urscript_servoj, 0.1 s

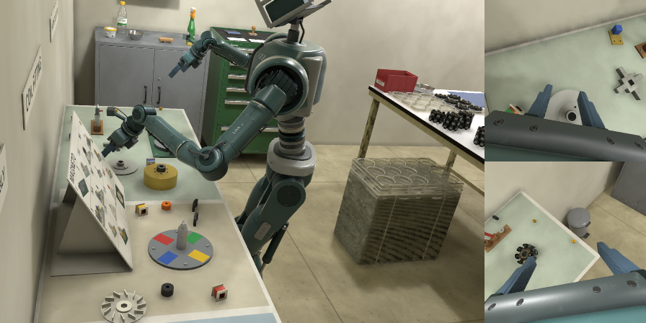R joints 21 61 -10 119 -135 87 42, 490 -395 1057, 60 -15 -79, -24 -97 0, 110. L joints 33 34 -37 96 -147 68 23, 582 206 916, 59 -14 -79, -23 -97 0, 46. Torso joints 462. Base. Camera 70 1671 1649, 4 -90 -42, -99 -10 14
servoj([0.3752, 1.0653, -0.1661, 2.0765, -2.3513, 1.5172, 0.7250]) # right
rq_move(0) # right
servoj([0.5835, 0.5964, -0.6499, 1.6787, -2.5732, 1.1885, 0.4007]) # left
rq_move(148) # left
set_torso([0.462])
set_base([0.000, 0.000, 0.0000])

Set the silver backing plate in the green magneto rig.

servoj([0.3760, 1.0647, -0.1668, 2.0754, -2.3515, 1.5172, 0.7246]) # right
servoj([0.4830, 0.6699, -0.6331, 1.8860, -2.6022, 1.2505, 0.4950]) # left
